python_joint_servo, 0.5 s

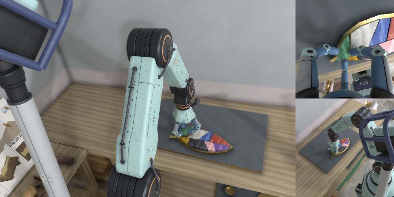R joints 11 24 117 3 31 141, 404 -80 47, 0 0 -100, -90 -44 0, 30, tips 0 -25 133, 18 11 132, -19 11 133. Torso joints 272. Base. Camera -402 -207 900, 74 25 -62, 22 -97 -13
arm.servo_j([0.185, 0.416, 2.048, 0.047, 0.544, 2.464])
arm.gripper.move(0.030)
arm.move_thumb(0.000, -0.025, 0.133)
arm.move_index(0.018, 0.011, 0.132)
arm.move_middle(-0.019, 0.011, 0.133)
torso.move(0.272)
base.move(0.000, 0.000, 0.000)

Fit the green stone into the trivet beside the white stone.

arm.servo_j([0.200, 0.423, 2.069, 0.082, 0.503, 2.427])
arm.gripper.move(0.015)
arm.move_thumb(0.000, -0.020, 0.130)
arm.move_index(0.017, 0.007, 0.131)
arm.move_middle(-0.016, 0.006, 0.130)
